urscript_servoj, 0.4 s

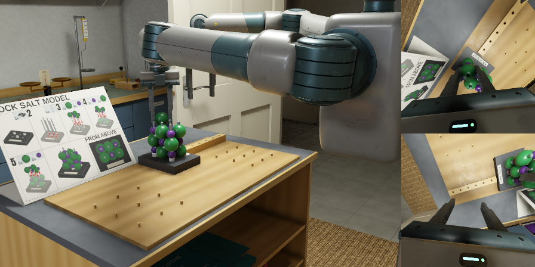R joints 100 30 -98 67 -81 90 -119, 750 -260 215, 0 0 -100, 42 91 0, 80. L joints 95 -2 -99 47 -80 87 3, 748 -40 164, 0 0 -100, -71 -70 0, 47. Torso joints 751. Base. Camera -219 942 502, 61 -75 -27, -78 -63 -2
servoj([1.7447, 0.5320, -1.7112, 1.1632, -1.4156, 1.5781, -2.0816]) # right
rq_move(96) # right
servoj([1.6640, -0.0363, -1.7353, 0.8231, -1.3887, 1.5109, 0.0578]) # left
rq_move(162) # left
set_torso([0.751])
set_base([0.000, 0.000, 0.0000])

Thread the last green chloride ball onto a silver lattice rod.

servoj([1.7450, 0.5326, -1.7112, 1.1648, -1.4156, 1.5780, -2.0808]) # right
servoj([1.6242, -0.0362, -1.7497, 0.8254, -1.4098, 1.4721, 0.0602]) # left
rq_move(172) # left
set_base([0.000, 0.000, -0.0002])
